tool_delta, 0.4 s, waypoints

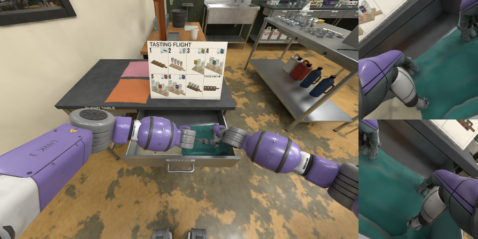R 195 585 345, 0 100 1, -2 -1 100, 68, tips 15 6 125, 21 87 125, 4 91 125, -13 86 121. L 37 584 342, 0 100 1, 3 1 -100, 68, tips 15 -8 124, 21 -91 125, 4 -92 125, -13 -89 121. Base. Head 0 50. Camera 1330, 0 77 64, 100 0 0

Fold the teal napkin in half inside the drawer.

R492501501499500496501t500499500i500502500m500497500r500502500 L507503501501500496501t500503500i500503500m500503500r500499500 B500500500
